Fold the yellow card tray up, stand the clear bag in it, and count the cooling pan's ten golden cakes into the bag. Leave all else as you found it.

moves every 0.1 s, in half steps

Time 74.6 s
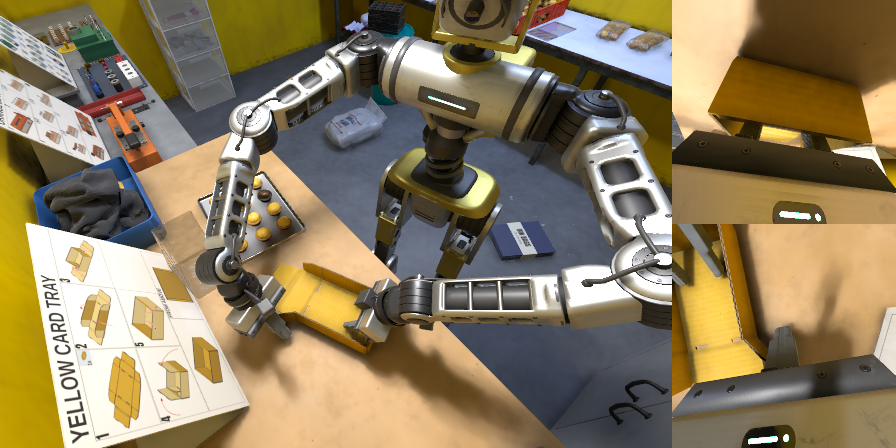C552 R465669309544587476455498411000e452599389 L501670319452584524455500411044e588587294

R467504568515500493500
R495500572510500495500
R524500562e466478552
R541502543498500500500
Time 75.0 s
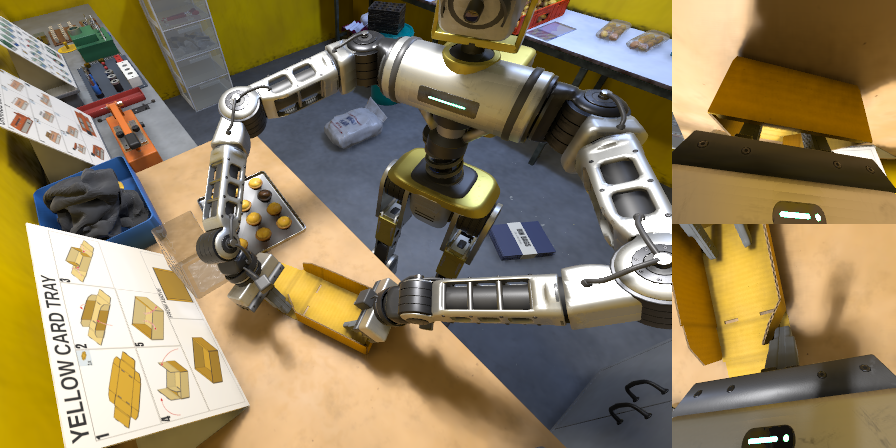C552 R466669323546587480454504411000e445596400 L501670319452584524455500411044e588587294

R547502523490498505500
R548502505483498509500
R543500491479500509500
R537498480481500509500
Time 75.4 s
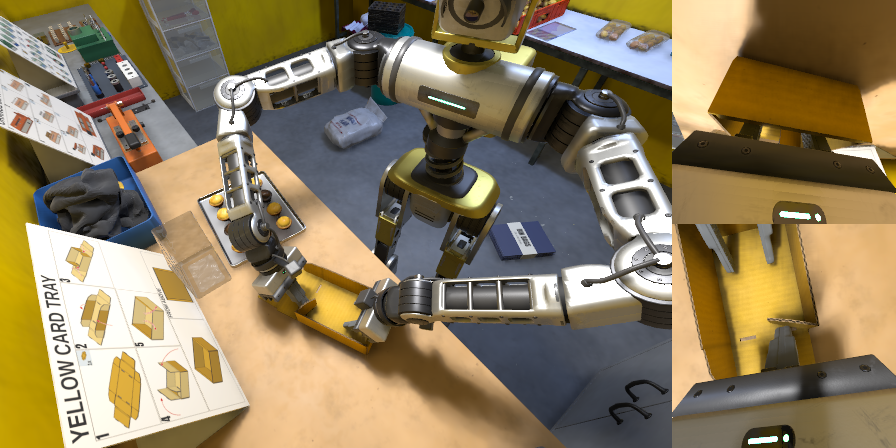C552 R476669324540586469455489411000e442594406 L501670319452584524455500411044e588587294

R528498474485500507500
R520500469490500503500
R510500469492500501500
R504500472496500502500
